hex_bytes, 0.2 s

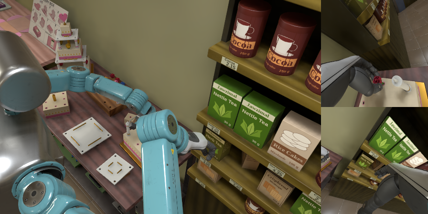R 95 610 440, 0 100 0, 90 0 44, 96, tips 15 -12 123, 21 106 124, 4 106 125. L 32 885 743, -2 100 2, -99 -2 12, 17, tips 15 -30 124, 24 -62 125, 7 -62 125. Base. Camera 1007, 2 68 73, 100 -3 0

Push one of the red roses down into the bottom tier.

8008008008008008000008008008008008008008008008008068008A8800800800FA5800800800800800800800800800800800800
